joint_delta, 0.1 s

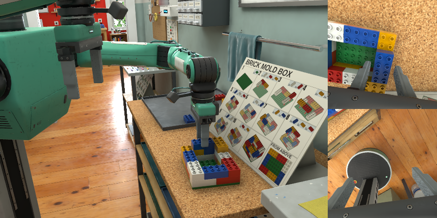R joints 127 58 -93 128 -57 100 -108, 382 -241 306, 0 0 -100, 0 -100 0, 110. L joints 84 17 -85 88 84 -92 -93, 605 8 72, 0 -1 -100, -30 96 -1, 44. Torso joints 546. Base. Camera 649 -786 451, -18 92 -33, 98 18 -5

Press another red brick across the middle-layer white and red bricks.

L514502514499518481505500 B500500500
